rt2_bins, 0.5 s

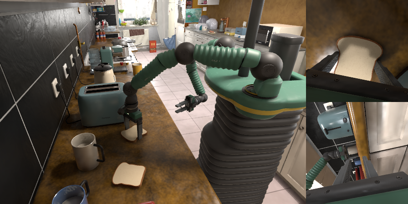R 312 -228 8, 83 55 0, 0 0 -100, 33. L 603 20 15, 1 0 -100, 63 -78 0, 99. Base. Camera 542 876 646, -5 -88 -46, -100 7 -2

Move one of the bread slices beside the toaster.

0 128 128 128 128 128 128 178 128 128 128 128 129 128 26 128 128 128
